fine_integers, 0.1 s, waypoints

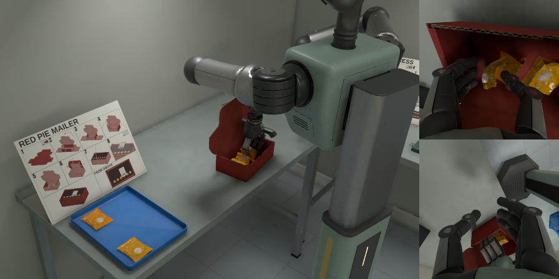R 419 -257 134, -13 10 -99, -97 21 15, 30, tips 0 -25 145, 23 23 147, 0 23 146, -23 23 147. L 455 -55 45, 17 -12 -98, -34 92 -17, 42, tips 0 31 145, 23 -29 147, 0 -29 147, -23 -29 147. Base. Camera -718 1028 1051, 69 -51 -52, -58 -81 2
41872,-25712,13355,19346,-24128,-2517,3009,0,-2513,14504,2303,2313,14671,0,2267,14646,-2303,2286,14692,45532,-5479,4457,-5438,29331,-2195,4224,0,3076,14528,2303,-2875,14687,0,-2918,14683,-2303,-2873,14679,0,0,0

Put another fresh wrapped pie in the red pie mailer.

41878,-25704,13354,19342,-24125,-2511,3074,0,-2568,14516,2303,2317,14675,0,2289,14682,-2303,2238,14649,45528,-5465,4540,-5510,29371,-2201,4222,0,3009,14507,2303,-2935,14682,0,-2899,14671,-2303,-2842,14620,26,8,-1
